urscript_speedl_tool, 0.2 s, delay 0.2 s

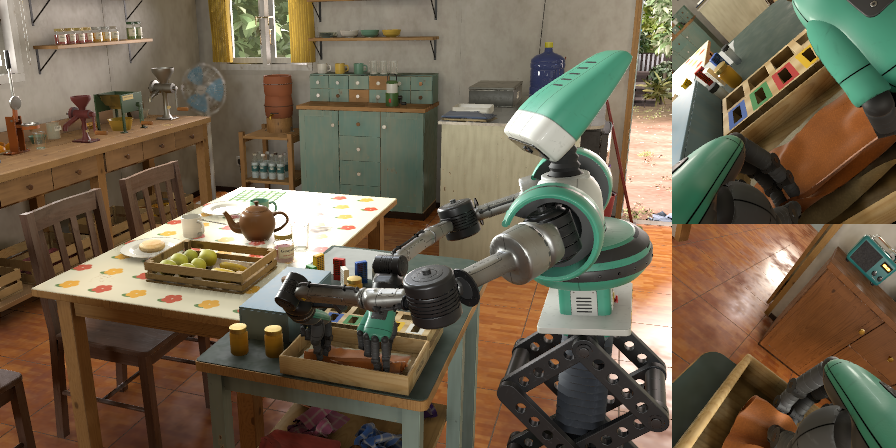R 89 754 1396, -1 100 1, -34 0 -94, 0, tips 17 41 123, 24 55 125, 6 52 124, -10 41 61, -21 40 55. L -54 754 1451, 0 100 0, -35 0 -94, 0, tips 18 -41 123, 23 -57 125, 6 -54 125, -10 -41 62, -21 -40 56. Base. Camera 1594, -1 29 96, 100 2 0

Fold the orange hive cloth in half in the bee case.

speedl(in_tool([0.000, 0.000, 0.000, 0.00, 0.00, 0.00]), a=5) # right
rq_move(216) # right
set_thumb([0.002, -0.007, -0.001]) # right
set_index([0.000, 0.020, -0.001]) # right
set_middle([-0.003, 0.010, 0.001]) # right
set_ring([0.000, 0.001, 0.005]) # right
set_little([-0.002, 0.000, 0.006]) # right
speedl(in_tool([0.000, 0.000, 0.000, 0.00, 0.00, 0.00]), a=5) # left
rq_move(216) # left
set_thumb([0.004, 0.015, -0.002]) # left
set_index([0.001, -0.016, 0.000]) # left
set_middle([-0.001, -0.013, -0.002]) # left
set_ring([0.001, 0.000, 0.006]) # left
set_little([-0.001, 0.000, 0.005]) # left
set_base([0.000, 0.000, 0.00])
